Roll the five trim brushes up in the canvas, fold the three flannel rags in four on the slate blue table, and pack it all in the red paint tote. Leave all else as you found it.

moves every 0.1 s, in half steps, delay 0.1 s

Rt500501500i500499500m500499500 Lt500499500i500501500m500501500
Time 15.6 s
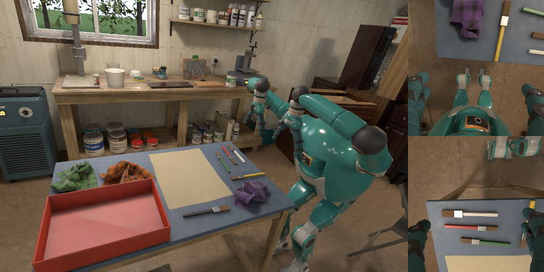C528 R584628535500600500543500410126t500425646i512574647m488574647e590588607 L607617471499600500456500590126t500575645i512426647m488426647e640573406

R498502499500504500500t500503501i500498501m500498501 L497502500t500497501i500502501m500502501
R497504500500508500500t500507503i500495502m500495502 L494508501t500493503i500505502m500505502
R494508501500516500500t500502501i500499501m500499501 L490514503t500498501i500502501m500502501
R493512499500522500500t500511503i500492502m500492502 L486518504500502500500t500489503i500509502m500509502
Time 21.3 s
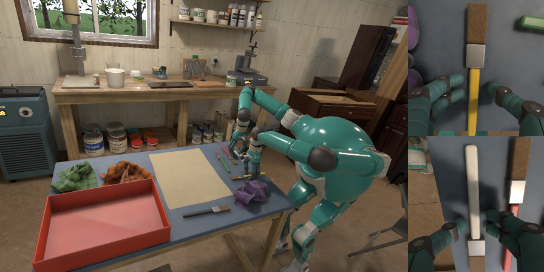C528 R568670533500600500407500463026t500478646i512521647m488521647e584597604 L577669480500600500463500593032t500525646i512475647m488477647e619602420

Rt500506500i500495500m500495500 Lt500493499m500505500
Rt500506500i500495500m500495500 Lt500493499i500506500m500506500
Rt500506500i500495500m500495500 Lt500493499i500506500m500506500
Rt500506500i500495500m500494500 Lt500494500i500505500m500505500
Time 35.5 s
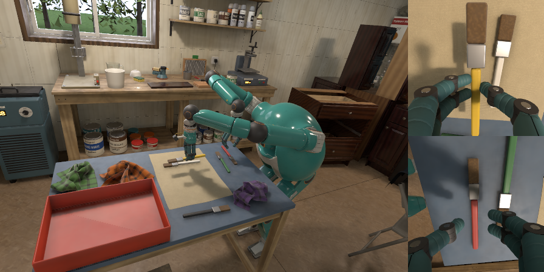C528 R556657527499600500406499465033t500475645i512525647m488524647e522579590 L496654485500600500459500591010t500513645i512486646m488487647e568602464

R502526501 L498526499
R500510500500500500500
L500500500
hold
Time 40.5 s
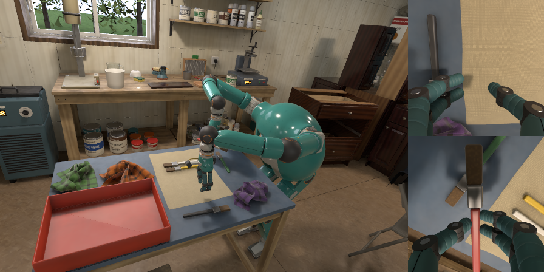C528 R528652520500600500451500413009t500486646i512513647m488512647e518587593 L517654432499600500464500593034t500526646i512475646m488475647e591601428

R453500473499466502500 L531506422
R452500467500464500500 L527514427
R454500461500464500500 L516526457
R455500457500464500500 L507536485
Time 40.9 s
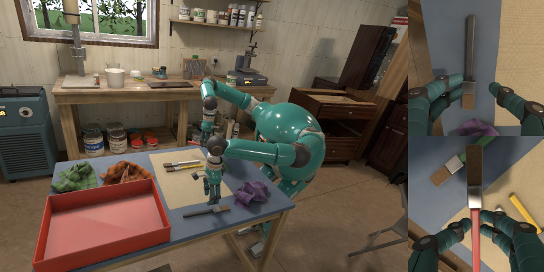C528 R517652514500600500476500403009t500486646i512513647m488512647e517589588 L524655416499600500465499594036t500527646i512474647m488474647e598603423

R455500454499464502500 L501524498
R453500453499464502500 L500508500
R455500454500464500500e507510447 L499500502
R455500454500466500500
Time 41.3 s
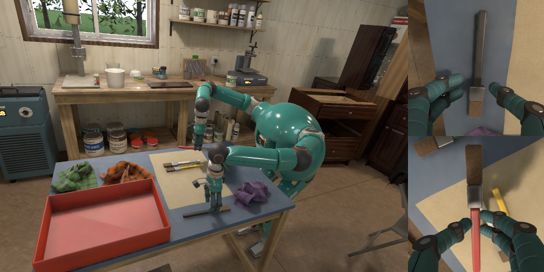C528 R507652504500600500502500400009t500486646i512513647m488512647e517593578 L525660414499600500465500594036t500527646i512474647m488474647e598605421

R455498454499466502500
R456502455499466502500
R461510462502470501500
R470522471502476501500
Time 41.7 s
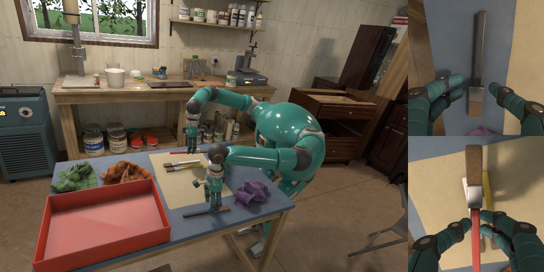C528 R498652494500600500528500404009t500486646i512513647m488512647e520596565 L524660414499600500465500594036t500527646i512474647m488474647e598605421

R482532484499486502500
R494536495
R498526499
hold
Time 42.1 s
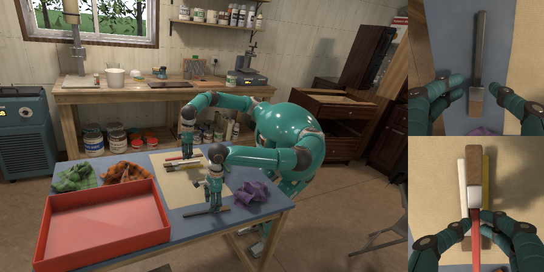C528 R494658490500600500539500408009t500486646i512513647m488512647e521601559 L524660414499600500465500594036t500527646i512474647m488474647e598605421

R500500500
hold
R499502502 L498504499
R500520500500496500500 L492526501
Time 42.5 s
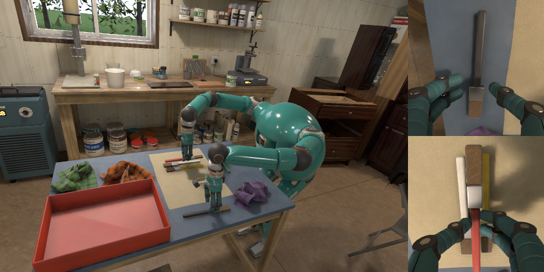C528 R493660490500600500538500408009t500486646i512513647m488512647e521602559 L524660414499600500465500594036t500527646i512474647m488474647e598605421

R499536502e495512503 L485548503
R499534502500496500500e498510503 L488548503
R499520502500498500500 L494530501
R502508501 L501512498500500500500
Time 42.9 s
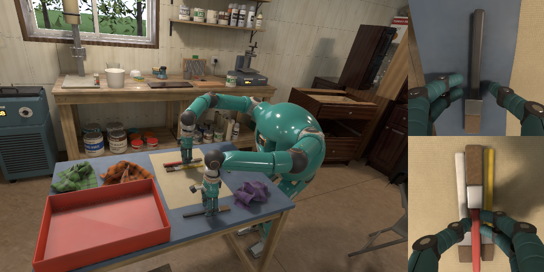C528 R493665490500600500541500409009t500486646i512513647m488512647e520604560 L522668414500600500465500594036t500527646i512474647m488474647e596609423

hold
hold
R498500499
hold
Rt500507497i500495498m500494498 Lt500496500i500504500m500504500
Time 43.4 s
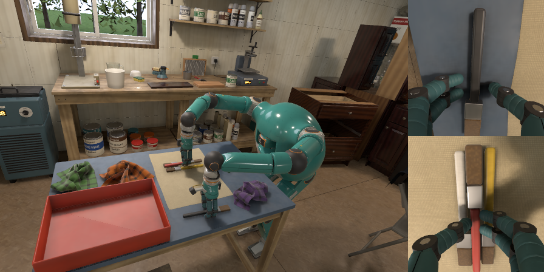C528 R493666490500600500541500409009t500486646i512513647m488512647e520605560 L522668414499600500465500594036t500527645i512474646m488475647e596609423

Rt500502499i500498499m500498499 Lt500495500m500505500
R500498500t500499500i500501500m500501500 Lt500495500i500504500
R500496500t500498500i500502500m500502500 Lt500495500i500504500m500505500
Rt500497500i500503500m500503500 Lt500495500i500504500m500505500
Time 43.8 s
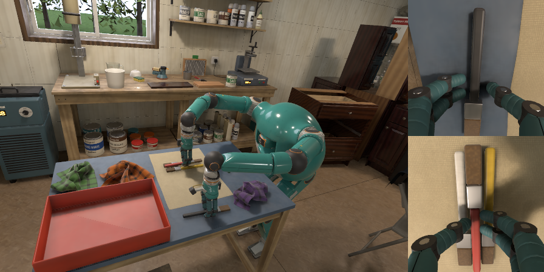C528 R493666490500600500541500409012t500484646i512514647m488513648e520605560 L522668414499600500465499594028t500523646i512478646m488479646e596609423

Rt500496500i500504500m500504500 Lt500495500i500504500m500505500
Rt500496500i500505500m500507500 Lt500495500i500504500m500505500
Rm500505499 Lt500494500i500504500m500505500
Lt500494500i500504500m500505500
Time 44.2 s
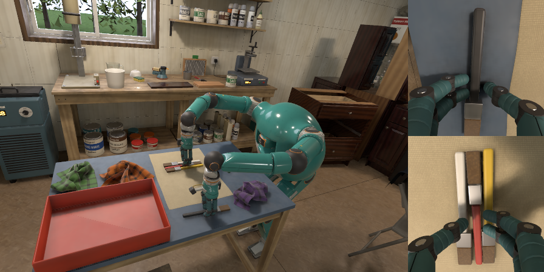C528 R493666490500600500541500409021t500480646i512518647m488518647e520604560 L522668415499600501465499594019t500519646i512483646m488484647e596609423

Lt500494500i500504500m500505500
Lt500494499i500504500m500505500
Lt500499499i500504500m500500499
Li500505500m500500499
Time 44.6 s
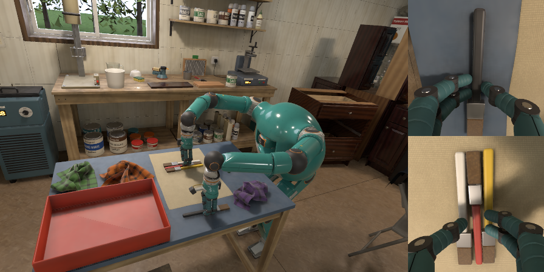C528 R493666490500600500541500409023t500479646i512520647m488520647e520604560 L522668415499600501465499594011t500516646i512487647m488488647e596609423

L501506498t500495498i500501499m500504499
Lt500491497i500503498m500507498
Lt500488496i500504498m500508498
Li500505498
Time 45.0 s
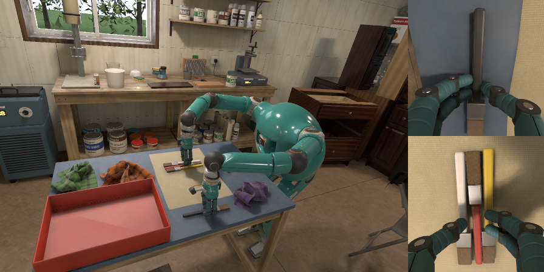C528 R493666490500600500541500409023t500479646i512520647m488520647e520604560 L522668414499600500465499594010t500515645i512487646m488488647e596609423

Li500506498
Lm500508497
R498498499t500498500i500502500m500501500
R500482500
R503464500t500497500i500503500m500503500
R515450504500502500500
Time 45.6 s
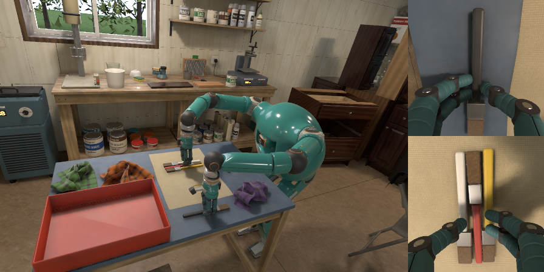C528 R493663490500600500541500409026t500478646i512521647m488521647e520603560 L522668414499600500465499594010t500514645i512487646m488488647e596609423

R525448507500506500500
R522466507500518500500
R516488505500530500500
R522500507501534498500e499488514
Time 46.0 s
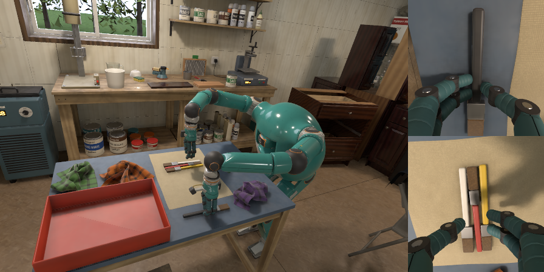C528 R498655492499600500532500405030t500476646i512523647m488523647e520598563 L522668414499600500465499594010t500514645i512487646m488488647e596609423

R531500509500534500500e498482519 L501502498
R537500511500536500500 L501486498
R537500511500536500500 L501464498
R536500513500536500500 L499436502
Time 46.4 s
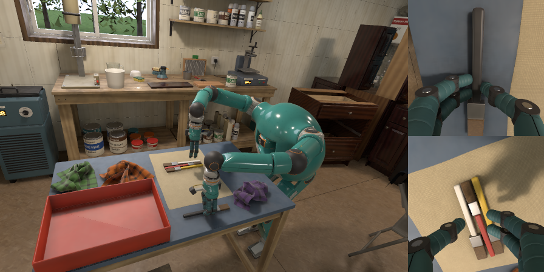C528 R503655494500600500510500400030t500476646i512523647m488523647e520596566 L522668414500600500465500594010t500514645i512487646m488488647e596609423

R537500514500534500500 L497420508
R537500514500534500500 L489430530
R538502513500536500500t500499500i500501500m500501500 L479450555
R537502511498536499500 L473474573
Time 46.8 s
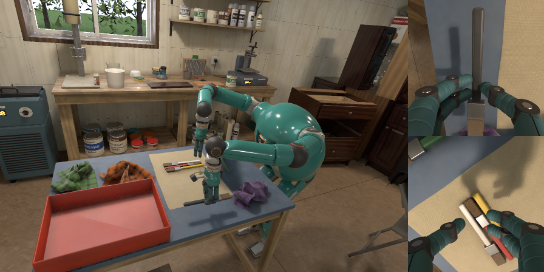C528 R513654497499600500480500402030t500476646i512523647m488523647e519593571 L521652418499600500465500594010t500514645i512487646m488488647e593602426

R536500513498534499500e502482514 L470492580
R537498511501534498500 L470500583
R537498511500536500500 L470500583
R538502513500536500500 L470502583500498500500
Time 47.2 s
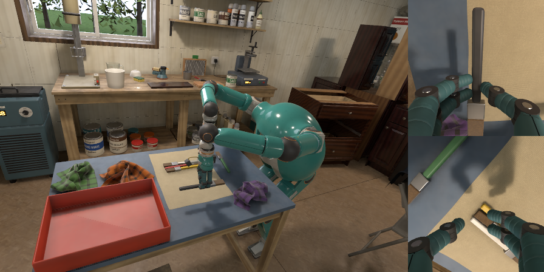C528 R521654499500600500455500411031t500475646i512524647m488524647e519590574 L514650436500600500465500594010t500514645i512487646m488488647e587601433

R537500514500534500500t500499500 L467500584t500491497m500509497
R536500513500534500500 L467500584e463490550
R537500511500536500500 L470500583e465492551
R537500511500536500500 L470500583
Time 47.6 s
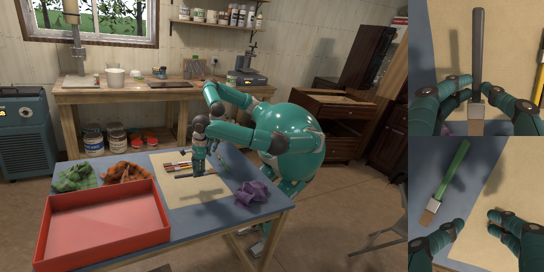C528 R528655502499600500436500423032t500474646i512524647m488524647e520588576 L508650451500600500464500593010t500514646i512487646m488488647e580600440

R537500511500534500500i500501500m500501500 L470502583
R536500513500534500500 L470500583
R537500514500536500500e508482503 L470500583
R538500513498536499500e509478505 L470500583
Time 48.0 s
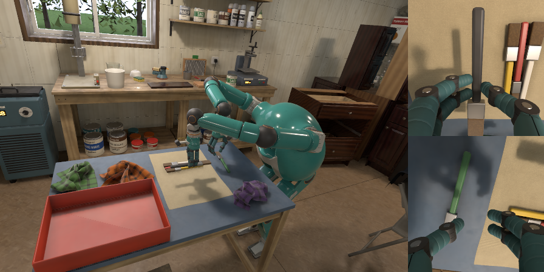C528 R536655505499600500418500442033t500474646i512524647m488525647e520585577 L501650469500600500464500593010t500515646i512487646m488488647e573600453

R537502511498534499500 L473502583
R531506509500530500500 L474510579500498500500
R527514508500526500500 L477522568
R516526505 L485534542
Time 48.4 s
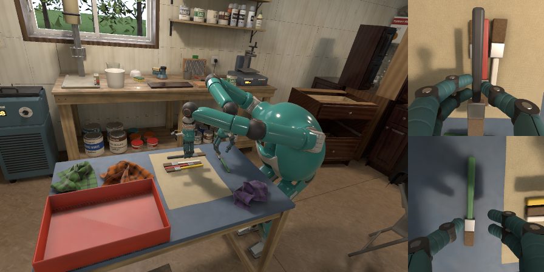C528 R544655507500600500407500465033t500474646i512525647m488525647e522581577 L494650487500600500464500593010t500515646i512487646m488488647e566602470

R506534502500504500500 L494538513
R500526500 L498526499
hold
R500500500
